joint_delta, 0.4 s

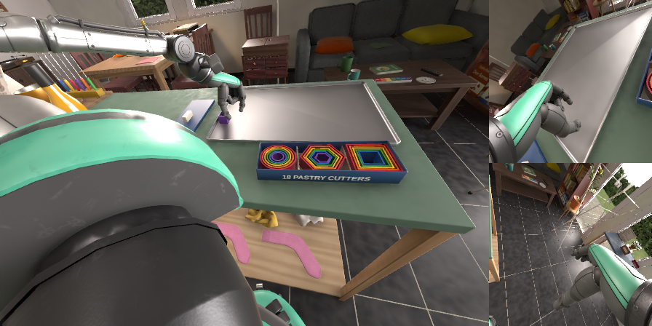R joints 132 56 -69 96 -91 108 -141, 461 -259 366, -1 0 -100, 100 0 -1, 96, tips 15 -12 123, 21 106 124, 4 106 125, -13 107 122, -28 104 102. L joints 54 139 -59 122 119 -34 -1, 334 526 84, 0 -2 -100, -98 -20 0, 22, tips 15 -21 124, 15 -73 125, 7 -43 74, -10 -40 66, -22 -39 59. Torso joints 208. Base. Head 57 40. Camera 118 71 354, 30 64 -70, 83 -54 -14

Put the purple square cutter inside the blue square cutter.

L449498514470363508758499t499500500m500500500r500500500l500500500 B500500500 E499500
